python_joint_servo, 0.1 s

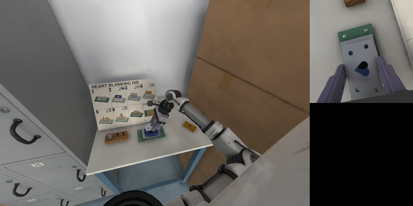R joints 98 83 -81 112 -69 87 -59, 606 -214 83, 14 46 -88, 96 -29 0, 49. Torso joints 622. Base. Camera 246 -40 575, 69 -36 -63, -47 -89 0
arm.servo_j([1.717, 1.445, -1.412, 1.954, -1.199, 1.510, -1.022])
arm.gripper.move(0.049)
torso.move(0.622)
base.move(0.000, 0.000, 0.000)

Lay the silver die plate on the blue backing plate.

arm.servo_j([1.713, 1.434, -1.414, 1.966, -1.194, 1.510, -1.039])
arm.gripper.move(0.037)
